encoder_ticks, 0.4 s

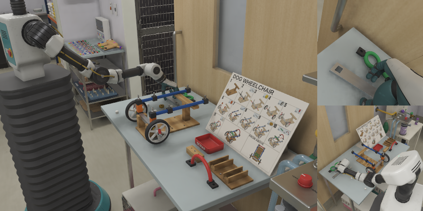R joints 39 6 49 -4 -52 14, 644 -319 15, 0 -1 -100, 97 -26 0, 43, tips 15 17 124, 24 76 125, 6 76 125, -10 40 66, -21 39 59. Torso joints 436. Base. Camera -462 -1568 734, 57 70 -42, 76 -65 -5
2492,2120,2606,2003,1459,2207,43,15,17,124,24,76,125,6,76,125,-10,40,66,-21,39,59,436,0,0,2048

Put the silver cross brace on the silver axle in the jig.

2492,2120,2604,2003,1461,2207,33,15,22,124,24,71,125,6,71,125,-10,40,66,-21,40,59,436,0,0,2048
